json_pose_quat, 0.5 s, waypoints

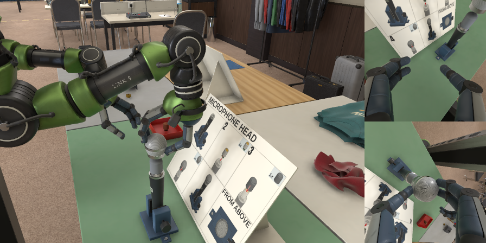R 409 -174 261, -49 20 -85, -79 32 53, 43, tips 0 -32 145, 12 29 146, -12 29 146. L 348 21 200, 57 -42 -71, -60 -80 0, 60, tips 0 39 146, 12 -38 147, -12 -37 147. Base. Camera 333 -773 632, 19 86 -46, 98 -21 1
{"right": {"position": [0.409, -0.174, 0.261], "rotation": [0.152, 0.536, -0.798, -0.230], "gripper": 0.043, "thumb": [0.000, -0.032, 0.145], "index": [0.012, 0.029, 0.146], "middle": [-0.012, 0.029, 0.146]}, "left": {"position": [0.348, 0.021, 0.200], "rotation": [0.121, 0.877, -0.290, 0.363], "gripper": 0.060, "thumb": [0.000, 0.039, 0.146], "index": [0.012, -0.038, 0.147], "middle": [-0.012, -0.037, 0.147]}, "base": [0.000, 0.000, 0.000]}

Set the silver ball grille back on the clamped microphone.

{"right": {"position": [0.409, -0.174, 0.221], "rotation": [0.160, 0.563, -0.779, -0.224], "gripper": 0.028, "thumb": [0.000, -0.003, 0.135], "index": [0.012, 0.008, 0.140], "middle": [-0.012, 0.008, 0.140]}}
